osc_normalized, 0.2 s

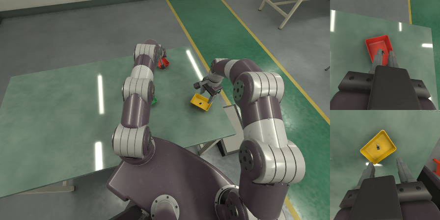R 500 59 131, 0 0 -100, -50 -87 0, 60. L 691 478 87, 61 28 -74, 57 -80 17, 19. Camera 1 35 782, 41 24 -88, 50 -86 0

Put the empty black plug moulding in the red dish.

[0.000, 0.000, 0.000, 0.000, 0.000, 0.000, -0.29, -0.203, -0.095, 0.125, -0.067, 0.156, -0.014, -0.25]
